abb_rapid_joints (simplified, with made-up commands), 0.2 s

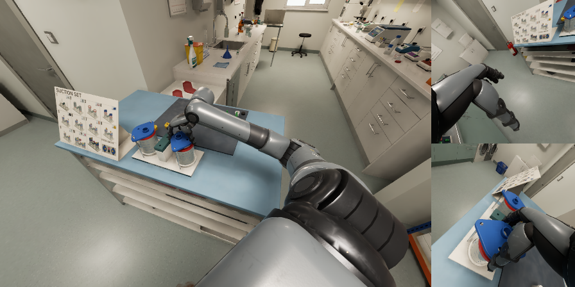R joints 24 53 -19 112 58 -72 6, 592 -239 161, -1 0 -100, 85 53 -1, 95, tips 17 -9 123, 29 103 125, 6 102 125, -14 43 56. L joints -24 71 65 127 90 -97 16, 371 481 398, 0 0 -100, -100 0 0, 96, tips 17 13 122, 29 -106 123, 6 -107 125, -18 -107 121. Torso joints 726. Base. Head -38 45. Camera 114 -50 624, 56 -44 -71, -62 -79 0
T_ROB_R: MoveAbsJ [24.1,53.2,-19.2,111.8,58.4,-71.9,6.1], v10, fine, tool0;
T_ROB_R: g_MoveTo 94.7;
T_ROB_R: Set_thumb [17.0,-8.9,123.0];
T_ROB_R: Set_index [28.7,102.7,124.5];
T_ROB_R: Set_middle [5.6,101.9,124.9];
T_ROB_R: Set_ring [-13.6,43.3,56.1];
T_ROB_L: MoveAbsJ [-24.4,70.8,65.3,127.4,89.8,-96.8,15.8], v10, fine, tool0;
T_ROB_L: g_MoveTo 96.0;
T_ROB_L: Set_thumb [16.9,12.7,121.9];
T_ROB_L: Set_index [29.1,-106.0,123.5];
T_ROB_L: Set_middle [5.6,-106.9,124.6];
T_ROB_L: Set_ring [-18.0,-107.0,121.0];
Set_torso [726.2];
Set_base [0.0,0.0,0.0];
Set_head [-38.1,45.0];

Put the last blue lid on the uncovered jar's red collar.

T_ROB_R: MoveAbsJ [23.7,53.0,-19.5,111.5,57.9,-71.3,5.9], v30, fine, tool0;
T_ROB_R: g_MoveTo 80.1;
T_ROB_R: Set_thumb [18.0,19.6,126.2];
T_ROB_R: Set_index [28.7,89.2,127.6];
T_ROB_R: Set_middle [4.6,84.5,125.4];
T_ROB_R: Set_ring [-13.4,43.4,56.1];
Set_head [-38.0,45.0];
